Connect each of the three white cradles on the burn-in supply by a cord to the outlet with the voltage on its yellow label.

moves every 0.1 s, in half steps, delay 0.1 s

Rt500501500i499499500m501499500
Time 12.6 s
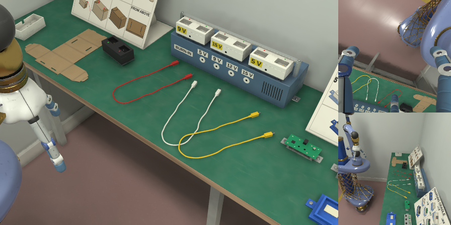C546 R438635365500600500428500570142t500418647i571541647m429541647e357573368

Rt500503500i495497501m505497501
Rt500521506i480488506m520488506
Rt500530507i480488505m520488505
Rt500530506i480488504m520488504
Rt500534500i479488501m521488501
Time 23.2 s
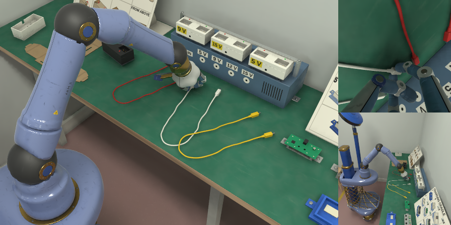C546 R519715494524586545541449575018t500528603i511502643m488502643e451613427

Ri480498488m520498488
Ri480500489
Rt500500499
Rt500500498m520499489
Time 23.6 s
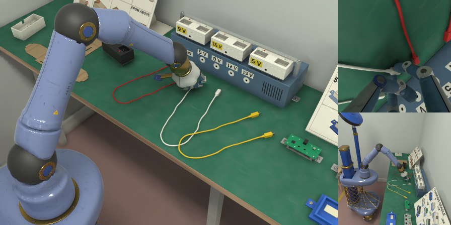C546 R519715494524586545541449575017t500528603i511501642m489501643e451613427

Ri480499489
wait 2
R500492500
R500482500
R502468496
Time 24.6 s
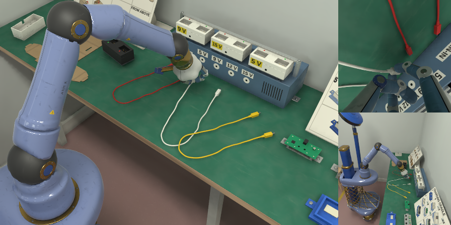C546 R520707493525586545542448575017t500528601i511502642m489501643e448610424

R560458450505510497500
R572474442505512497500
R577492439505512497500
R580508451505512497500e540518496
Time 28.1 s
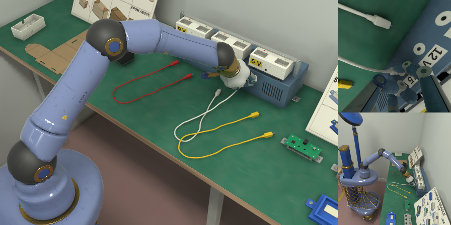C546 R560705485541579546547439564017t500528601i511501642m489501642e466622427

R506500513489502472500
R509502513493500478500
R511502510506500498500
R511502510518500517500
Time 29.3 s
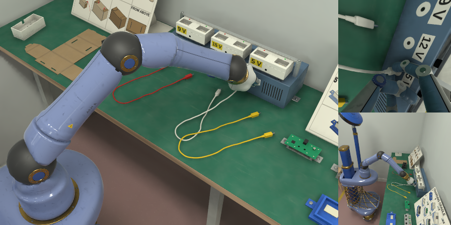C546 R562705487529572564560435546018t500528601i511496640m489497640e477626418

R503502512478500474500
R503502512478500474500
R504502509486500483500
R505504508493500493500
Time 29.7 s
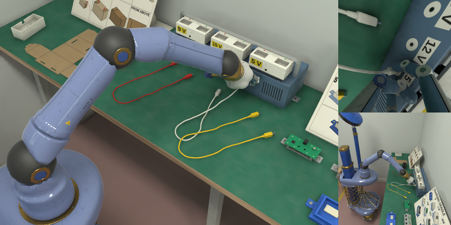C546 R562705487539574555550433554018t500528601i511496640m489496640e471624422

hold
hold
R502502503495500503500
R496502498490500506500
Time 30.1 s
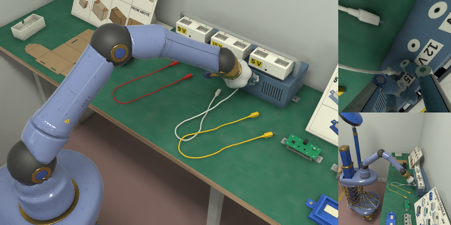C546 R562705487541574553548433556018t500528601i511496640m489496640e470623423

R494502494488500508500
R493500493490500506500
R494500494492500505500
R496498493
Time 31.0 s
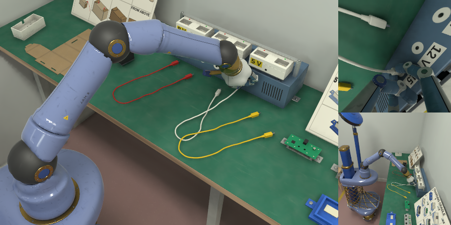C546 R560705485537581546552441562018t500528601i511504643m488503643e468624427

Ri508504498m492504498
Ri509505499m490505500
Rt500500501i505503503m496503503
Ri501502504m500502504
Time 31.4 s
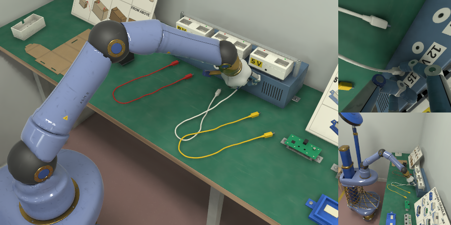C546 R560705485537581546552441562030t500528602i519509641m480508641e468624427

Ri496500503m504500503
Ri497500502m504500502
Ri498500502
hold
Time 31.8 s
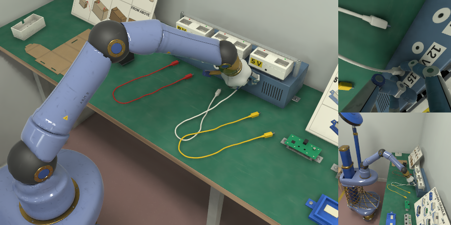C546 R560705485537581546552441562032t500528603i519511645m481510646e468624427

hold
hold
R497494495
R492486491
R484474482
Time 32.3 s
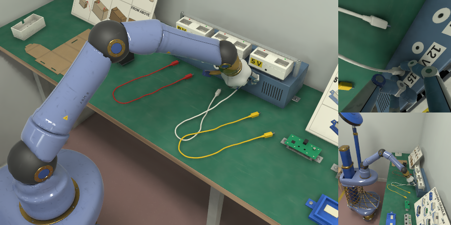C546 R560705485537581546552441562031t500528603i519511647m482510646e468623426

R476464473
R464454470498502501500
R453452478498504501500
R441456493498508504500
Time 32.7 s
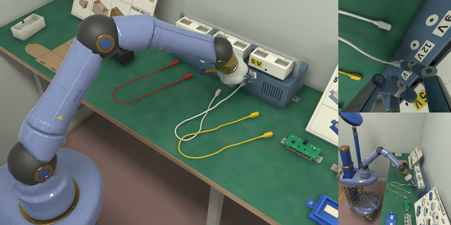C546 R555697479537581546552441562031t500528603i519511647m482510646e462617422

R433462510496512505500
R426476536495516503500
R421490558493518504500
R420506575493520504500
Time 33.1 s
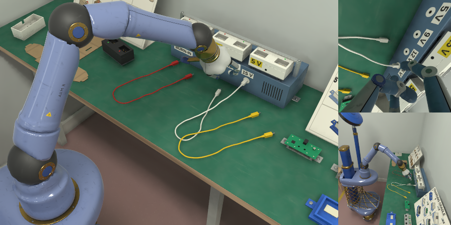C546 R541690481539582541558443558031t500528603i519511647m482510646e449609422

R421520584493520504500
R429528581495516503500e443526567
R437532572497512502500
R450532558498508501500
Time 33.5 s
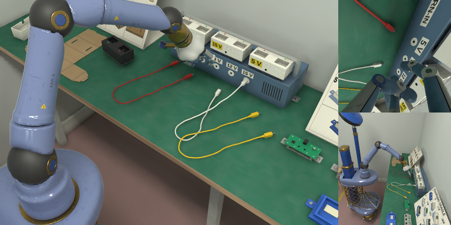C546 R526692495541585533566447553031t500528603i519511647m482510646e436612433

R461530544
R475524528
R485516517500500500500
R494508509
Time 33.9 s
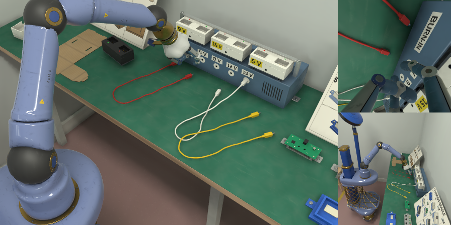C546 R515700506542586530569448550031t500528603i519511647m482510646e430616441

hold
hold
hold
R498508497500502500500
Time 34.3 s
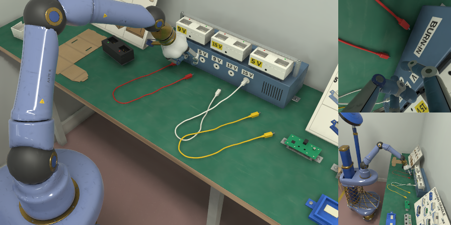C546 R514701507542586530569448550031t500528603i519511647m482510646e430617441

R495518496500506500500
R494532494500508500500
R493542493500510500500
R493546493500508500500
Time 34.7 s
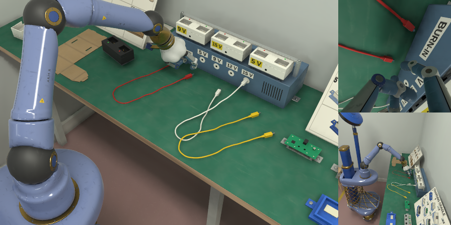C546 R514706506543586528572448547031t500528603i519511647m482510646e429618443

R492542495500506500500
R496530498500504500500
R499518498
hold
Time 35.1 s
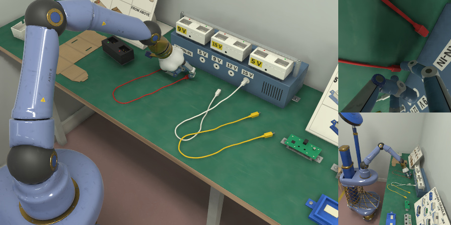C546 R513713505544586526574448544031t500528603i519511647m482510646e428621446

R500502500
hold
hold
R502502499500498500500
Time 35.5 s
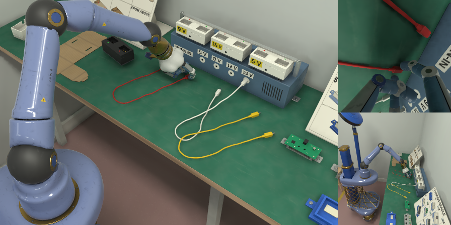C546 R513714505544586526574449544031t500528603i519511647m482510646e428621446

R503506498500496500500
R503506498
R502504499
hold
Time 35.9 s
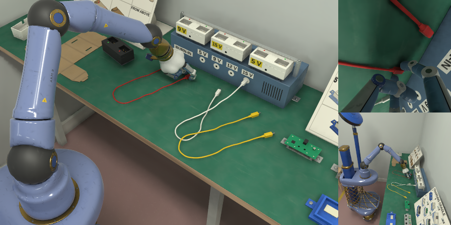C546 R513715505544586527573448545031t500528603i519511647m482510646e430621446

hold
hold
hold
Ri488493497m513493497
Ri483490491m517490491
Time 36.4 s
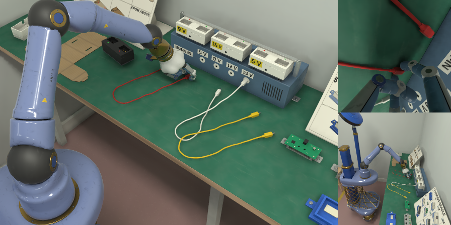C546 R513716505544586527573448545031t500528603i519511647m482510646e430621446

Ri483490490m517490490
Ri483491489m517491489
Ri482494489m519495489
Ri480498488m520499488
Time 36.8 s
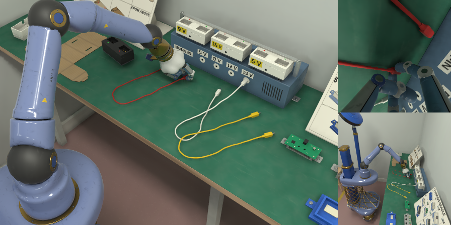C546 R513716505544586527573448545018t500528603i512503643m489502642e430621446

hold
Rt500500498
hold
hold
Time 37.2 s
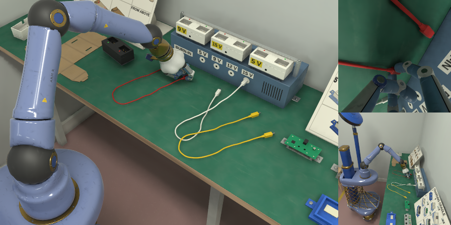C546 R513716505544586527573448545017t500528602i511502642m489501642e430621446

hold
hold
R502492499500498500500
R503486498500496500500
R512478492502492499500
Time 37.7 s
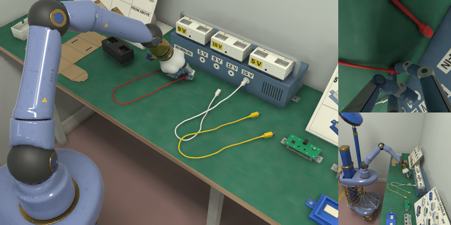C546 R513715505544586527573448546017t500528601i511502642m489501642e430621446

R523472488502484499500
R536468482502476499500
R548468479502470499500
R555472479504468500500
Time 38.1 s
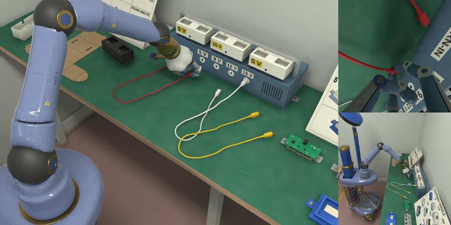C546 R518710503541585533567447553017t500528601i511502642m489501642e436616440

R559478481504470500500
R552486485504476500500
R541494490503482498500
R528498496502490499500
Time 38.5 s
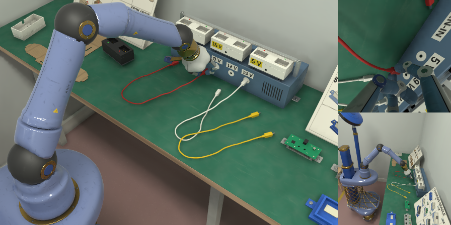C546 R529705500534584543554445564017t500528601i511502642m489501642e450615430

R516500499
hold
R503502501
hold
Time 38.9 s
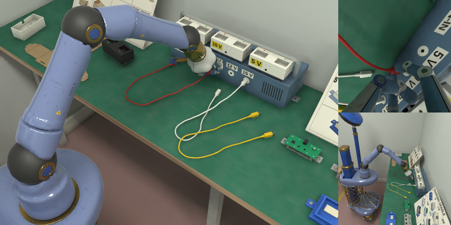C546 R533705499533583545550445566017t500528601i511502642m489501642e454616429

R500500500
hold
hold
R502500503502498499500
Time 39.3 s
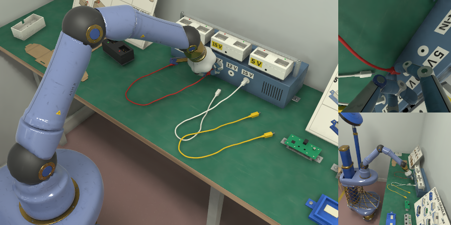C546 R533705499533583545550445566017t500528601i511502642m489501642e455616429

R504500507
R506500510504498500500
R506500510
R506500506502498499500
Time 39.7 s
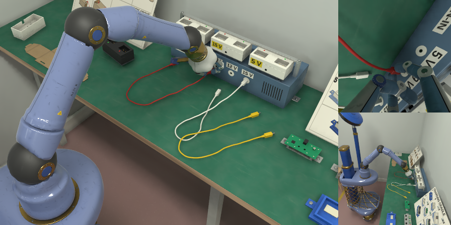C546 R534705501533582547549443566017t500528601i511502642m489501642e456617429

hold
hold
hold
R501498502498500501500
R504496502497502502500
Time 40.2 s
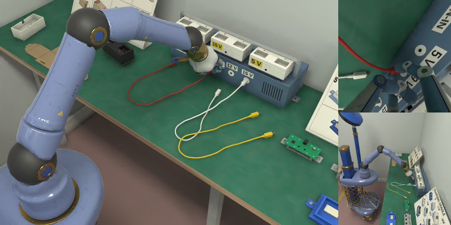C546 R535705502532582547549443566017t500528601i511502642m489501642e457617429

R505498504
R504500502501502497500
R503500505498504489500
R503500508495506482500
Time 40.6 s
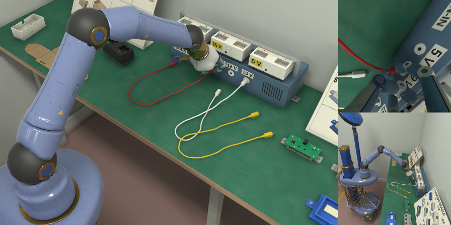C546 R536705502534582546549443566017t500528601i511502642m490501641e456618430

R505502511491508475500
R505500511489506469500
R506500513491502470500
R508500512496500479500
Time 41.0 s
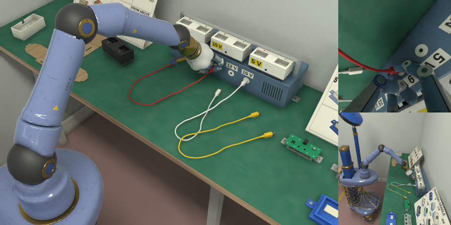C546 R536705504550577539541439568017t500528601i512500641m490499640e449618436

R511502510506500498500
R512502507518500517500
R512502504523500525500
R512502504526500529500e563500450
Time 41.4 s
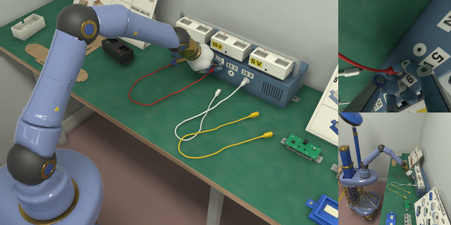C546 R537705505550575543541436565018t500528601i512498640m490497639e450618435

R510502505527500530500e563506450
R510502505527498530500
R509502504526498529500
R508502505523500525500
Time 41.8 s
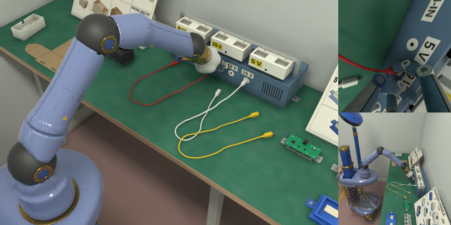C546 R538705505532575557556436552018t500528601i512498640m490497639e462618425

R506500506507500507500
R503500508488498484500
R501500509478498474500
R501500509478500474500
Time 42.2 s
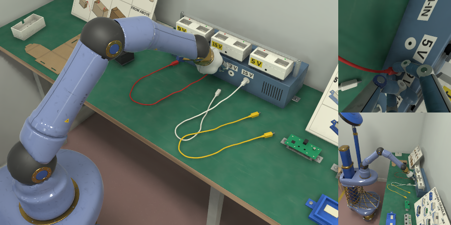C546 R538705505532575558556436553018t500528601i512498640m489497639e465619422

R503500508485502481500
hold
R506500506499500498500
hold
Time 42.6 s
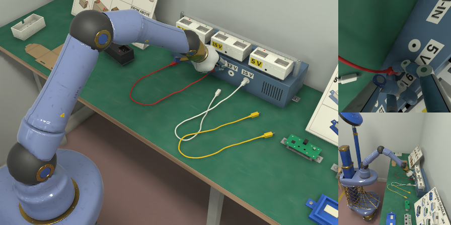C546 R538705505540576551549435558018t500528601i512497640m489497639e459618428

hold
R501500502495500503500
R498500497490500506500
R494498494488500508500
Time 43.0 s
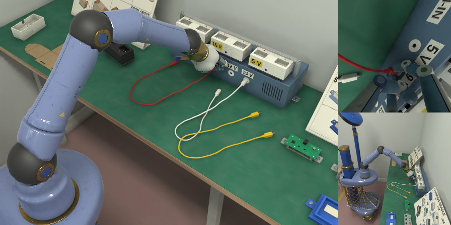C546 R538705505539578550550437560018t500528601i512498640m489498640e458618429

R494498494490500506500
R496498493492500505500
R496496493
hold
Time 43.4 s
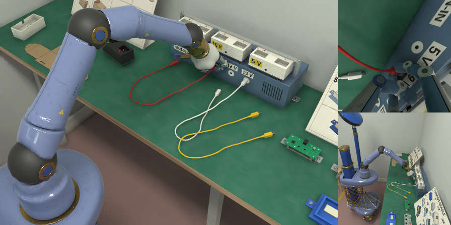C546 R537705504535583544553444564018t500528601i511502642m489502642e456619432

hold
R498498497
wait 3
Rt500500499i498502497m501502497
Ri508505499m492505499
hold
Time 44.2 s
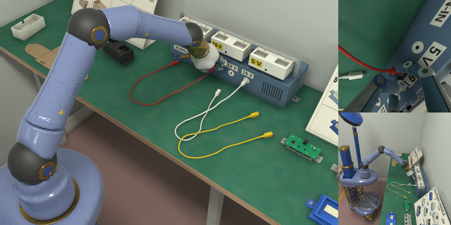C546 R537705504535583544553444564018t500528601i512503642m489503642e456619432

Rt500500501i509504498m491504498
Rt500500502i508505501m492505502
Ri502503504m497503504
Ri497501503m503500503
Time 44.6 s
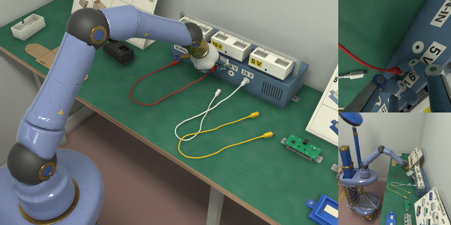C546 R537705503535583544553444564030t500528600i520508641m481508640e456619432

Rt500500501i495499503m504499503
Ri497499503m503500503
hold
hold
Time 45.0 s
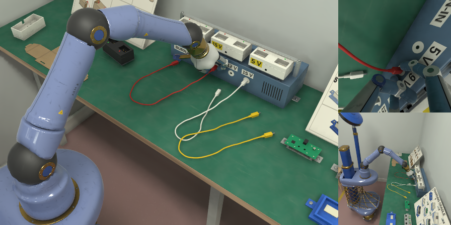C546 R537705503535583544553444564031t500528602i519510645m481510644e456619432

Ri499500500
R499498498
R495494496
R492488491
R485474481
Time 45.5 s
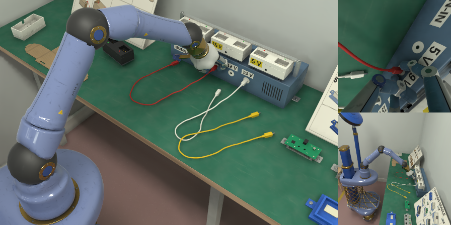C546 R536704503535583544553444564031t500528602i518510647m482511647e456618431

R479462471498502501500
R479454459498504501500
R484452449498508501500
R499456439498516501500
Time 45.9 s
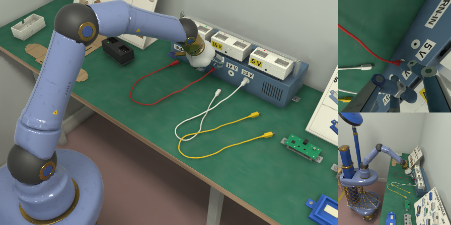C546 R532697497536583543554444563031t500528602i518510647m482511647e451612426

R513462432497524502500
R539478427497532502500
R561492425497538502500
R578510426495540503500
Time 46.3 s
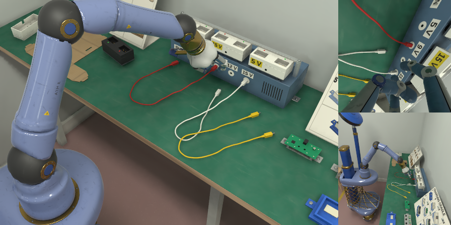C546 R536689483541584536564445554031t500528602i518510647m482511647e446608421

R584522427497538502500
R581530434497532502500e542536528
R574534441498524501500e546536523
R559534455500514500500
